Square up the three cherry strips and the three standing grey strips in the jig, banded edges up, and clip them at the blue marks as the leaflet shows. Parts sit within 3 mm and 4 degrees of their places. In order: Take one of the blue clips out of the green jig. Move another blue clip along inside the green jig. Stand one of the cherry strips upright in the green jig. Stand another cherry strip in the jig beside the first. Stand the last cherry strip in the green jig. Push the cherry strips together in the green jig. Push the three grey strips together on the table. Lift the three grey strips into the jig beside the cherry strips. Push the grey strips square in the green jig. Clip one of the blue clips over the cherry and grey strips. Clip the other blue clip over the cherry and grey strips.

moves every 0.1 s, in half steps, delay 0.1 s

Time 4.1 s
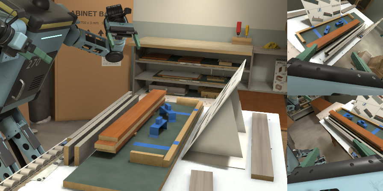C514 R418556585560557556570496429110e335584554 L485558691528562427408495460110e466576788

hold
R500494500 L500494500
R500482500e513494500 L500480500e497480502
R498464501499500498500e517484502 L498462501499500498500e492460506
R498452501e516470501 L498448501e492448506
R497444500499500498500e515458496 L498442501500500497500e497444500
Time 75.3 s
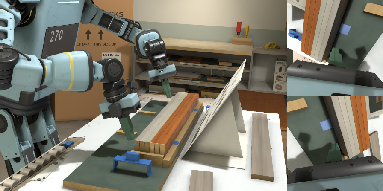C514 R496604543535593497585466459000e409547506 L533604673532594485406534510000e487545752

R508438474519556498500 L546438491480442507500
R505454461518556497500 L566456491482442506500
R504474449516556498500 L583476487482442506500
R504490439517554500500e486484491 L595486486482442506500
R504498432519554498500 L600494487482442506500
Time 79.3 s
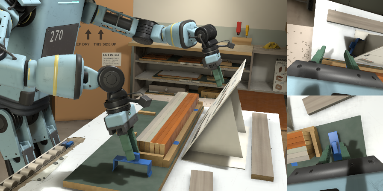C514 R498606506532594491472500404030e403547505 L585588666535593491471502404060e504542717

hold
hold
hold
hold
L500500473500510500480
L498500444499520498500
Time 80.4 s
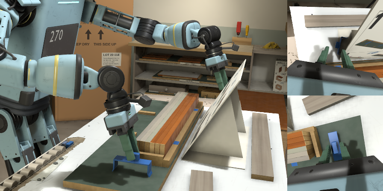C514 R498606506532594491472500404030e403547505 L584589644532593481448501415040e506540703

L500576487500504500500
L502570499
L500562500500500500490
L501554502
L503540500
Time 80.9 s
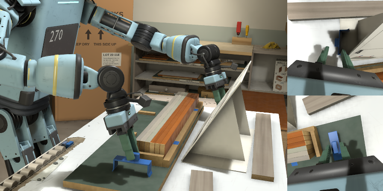C514 R498606506532594491472500404030e403547505 L584608641531593480444500417030e504547695

L502518499
L500502500
hold
hold
hold
L500480500500500500530
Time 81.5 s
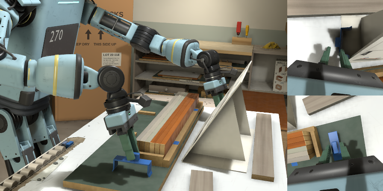C514 R498606506532594491472500404030e403547505 L584611641531593480444501417030e503548694

L500456500
L501434502
L499426498
L500426500
L500432500
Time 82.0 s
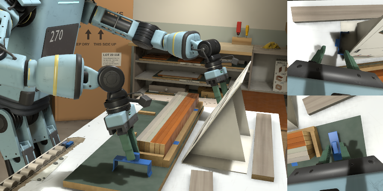C514 R498606506532594491472500404030e403547505 L584598641531593480445501417060e505544698

L500448500
L498464501
L500482500
hold
hold
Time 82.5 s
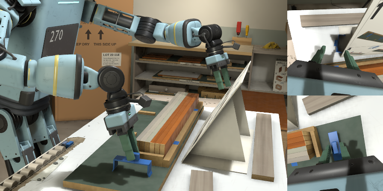C514 R498606506532594491472500404030e403547505 L584586641531593480445501417060e507539700

hold
hold
R500500500500500500470 L497506502497498500460
R500494500 L495510506493498500460
R500472500 L493516510490498503460
R500444500 L493516510487498502470
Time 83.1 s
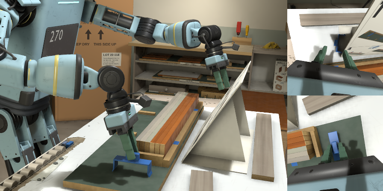C514 R498605506532594491472500404014e403546505 L583587642531593478445499416045e506540702

R500422500 L491520512485496504500
R502414506 L489522516484496505500
R511424532 L489524516482496503500
R525444559 L491524514482496503500
R534472582 L491524512482496503500
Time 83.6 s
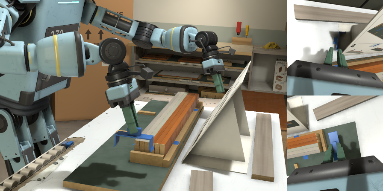C514 R499586509532594491472500404013e405541503 L581592645529590466448485416015e504546711

R540492593 L492526509482498503500
R541500597 L494534502482498503500
R541500597 L497536492482496503500
R540500595 L499538486485496504500
R540502595 L500536483488498504500
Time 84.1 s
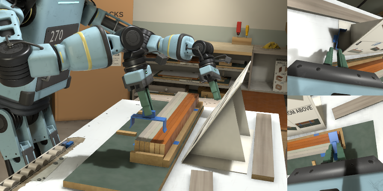C514 R509582533532594491472500404013e421547510 L579601646527584453452470418015e500553715

R537502589 L501532482490498503500
R532506576 L502528486491498502500
R519516546 L502520489493498500500
R506526518 L501512492
R500522503 L499506496
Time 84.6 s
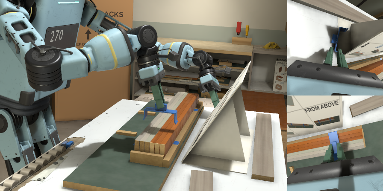C514 R518584554531594491472500404013e436551521 L579609642526580446454461420015e499557711

hold
R500500500
hold
L500502500
hold
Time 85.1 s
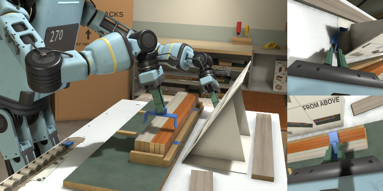C514 R518587555532594491472500404013e436552521 L579609642527580446454461420015e499557711

hold
hold
R500514500 L503510490
R501528502 L506518481
R501532502 L508522477498500501500
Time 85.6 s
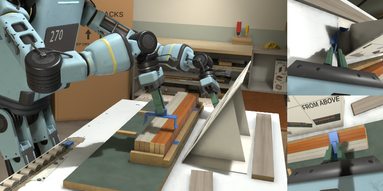C514 R518589555532594491472500404013e435552521 L580611640526580445454461420015e499557709

R502528499 L507518480
R500526500 L505516486
R500528500 L504514489
R500528500 L506514491
R500526500 L504514492
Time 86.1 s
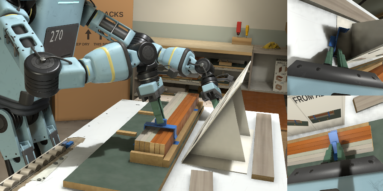C514 R518597555532594491472500404013e434555522 L581616636526579445454460421015e499557701

R500516500 L501508494
hold
hold
hold
hold
hold
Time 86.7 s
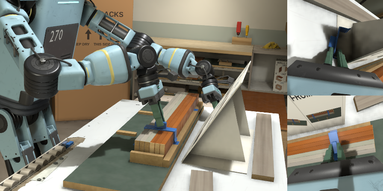C514 R519598555532594491472500404013e434556522 L581617635526579445454460421015e499556698

L504500499
L504498499
hold
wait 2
R500500500
hold
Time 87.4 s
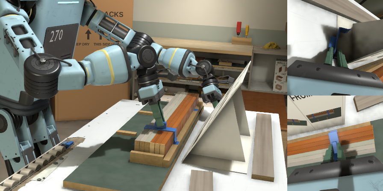C514 R519598555532594491472500404013e434556522 L582617635526579445454460421015e500556698

hold
hold
R502500499500500500523 L500500500500502500486
hold
R500500500 L500502500500500500500
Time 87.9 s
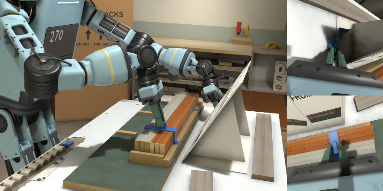C514 R519598554532594491472500404027e434556522 L582617635526579445453460421004e500556697

L500502500
R498492501
R497470500
R493444500 L502500503
R484422505 L508498514
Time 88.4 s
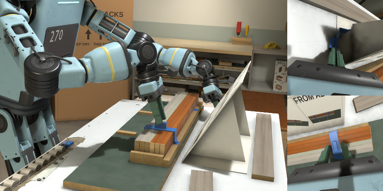C514 R518594554532594491472500404036e434555522 L582617635526579445454460421003e500556697

R472410509501500502540 L514496525
R466406511498500501540 L519494536
R464416509498500501540 L523492543
R472438509 L524486545
R482460506e503474490 L517472540
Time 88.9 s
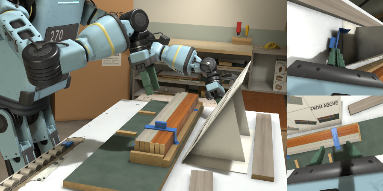C514 R510571557532594491472500404076e435547518 L587615643526579445454460421003e501553697

R491482502 L502454529
L490438520
L481432514500500500500
L478424511
L480432510
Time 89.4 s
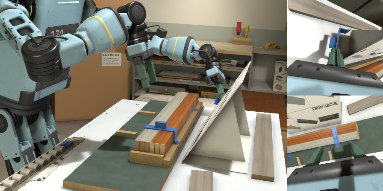C514 R509567557531595491472500404080e436544517 L586600650527579445454460420003e502552711

L486450508
L494472505
hold
L500498500
hold
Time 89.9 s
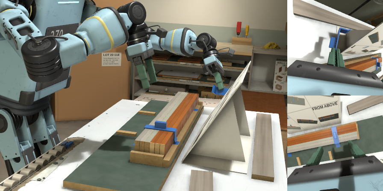C514 R509567557531595491472500404080e436544517 L583591651526579445454460421003e501549719

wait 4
L499502498
hold
hold
hold
L473500510504496499500
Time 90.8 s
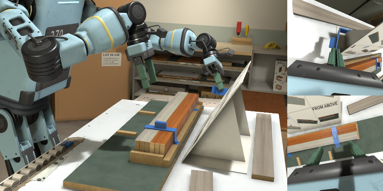C514 R509567557531595491472500404080e436544517 L583591651526579445454460421003e501550719

L442498519509492498500
L419498526512488496500
L409498529515486496500
L401498532516486498500
L398498532516486498500e463506563
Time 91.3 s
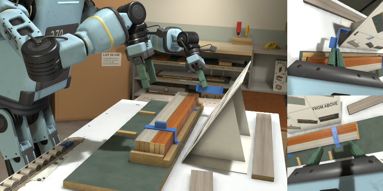C514 R509567557531595491472500404080e436544517 L565590657534583457461470413003e494552735

L397498533518484497500
L397498533518484497500
L398496532518484497500
R500500500 L397498533518484497500
L398498534518484497500
